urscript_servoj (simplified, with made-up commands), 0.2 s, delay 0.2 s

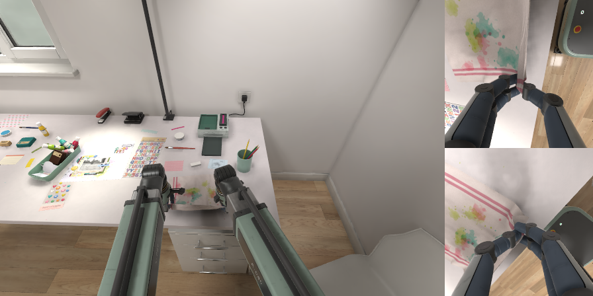R joints -22 84 49 -4 -75 165, 523 8 816, 17 0 -99, -77 -62 -13, 0, tips 0 -3 145, 12 1 146, -12 4 147. L joints 9 84 22 2 -75 -9, 523 239 815, 16 0 -99, -99 0 -16, 0, tips 0 3 145, 12 -4 146, -12 -3 147. Torso joints 597. Camera 44 3 1574, 74 2 -67, 3 -100 0
right: servoj([-0.3890, 1.4652, 0.049, -0.0638, -1.3080, 2.8739])
right: rq_move(255)
right: set_thumb([0.000, -0.003, 0.145])
right: set_index([0.012, 0.001, 0.146])
right: set_middle([-0.012, 0.004, 0.147])
left: servoj([0.1578, 1.4585, 0.022, 0.0264, -1.3006, -0.1596])
left: rq_move(255)
left: set_thumb([0.000, 0.003, 0.145])
left: set_index([0.012, -0.004, 0.146])
left: set_middle([-0.012, -0.003, 0.147])
set_torso([0.597])

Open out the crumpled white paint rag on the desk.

right: servoj([-0.4436, 1.3447, 0.006, -0.0791, -1.2070, 2.9397])
right: set_thumb([0.000, 0.029, 0.122])
right: set_index([0.012, -0.024, 0.130])
right: set_middle([-0.012, -0.023, 0.130])
left: servoj([0.1841, 1.3549, 0.007, 0.0328, -1.3473, -0.1849])
left: rq_move(254)
left: set_thumb([0.000, -0.029, 0.122])
left: set_index([0.012, 0.022, 0.130])
left: set_middle([-0.012, 0.024, 0.130])
